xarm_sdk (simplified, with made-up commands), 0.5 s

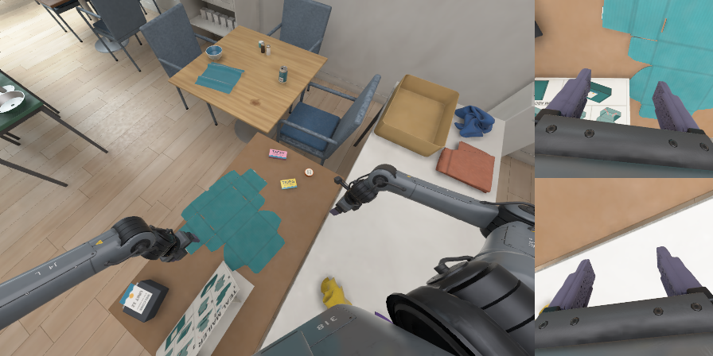R 278 -418 186, 5 2 -100, 33 -94 0, 82. L 385 241 236, 0 0 -100, 34 -94 0, 82. Base. Camera 214 -26 978, 38 -18 -91, -42 -91 0
right.set_servo_cartesian([278.2, -418.2, 186.3, -179.9, -2.9, 19.3])
right.set_gripper_position(737)
left.set_servo_cartesian([385.5, 241.2, 236.0, 179.9, 0.2, 19.7])
left.set_gripper_position(737)
base.move(0.0, 0.0, 0.0)

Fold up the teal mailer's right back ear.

right.set_servo_cartesian([376.6, -337.3, 195.1, -179.7, -7.2, 19.3])
right.set_gripper_position(633)
left.set_servo_cartesian([384.4, 242.0, 223.9, 180.2, 0.0, 20.2])
left.set_gripper_position(3)
base.move(0.0, 0.1, 0.0)
